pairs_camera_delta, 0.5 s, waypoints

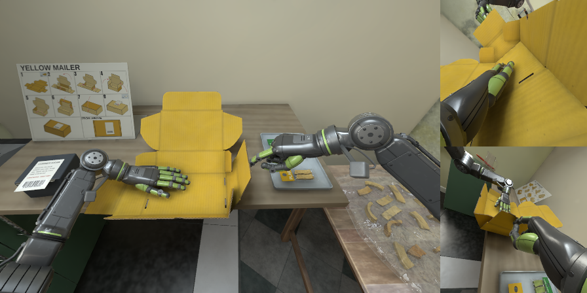R 137 66 493, -27 68 69, -91 -42 6, 0, tips 33 78 94, 28 110 122, 5 40 64, -9 37 59, -22 38 54. L -199 165 629, 31 70 64, -95 26 18, 29, tips 56 -104 74, 27 -143 97, 5 -153 102, -17 -145 98, -40 -123 85. Base. Head -3 41. Camera 1355, 0 -75 -66

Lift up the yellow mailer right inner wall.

R: position x=-1 y=+0 z=+0 index index_x=+0 index_y=+1 index_z=-1 middle middle_x=+0 middle_y=+0 middle_z=+0 ring ring_x=+0 ring_y=+0 ring_z=+0 little little_x=+0 little_y=+0 little_z=+0 | L: position x=+0 y=+8 z=+5 rotation rx=-0.8 ry=-1.9 rz=+2.3 grip=-15 thumb thumb_x=+0 thumb_y=-1 thumb_z=+0 index index_x=+0 index_y=+1 index_z=+1 middle middle_x=+0 middle_y=+15 middle_z=+14 ring ring_x=-1 ring_y=-1 ring_z=-2 little little_x=-1 little_y=+1 little_z=+0 | base forward=-1 left=-23 turn_left=+0.0 | head pan=+0.1 tilt=-0.2
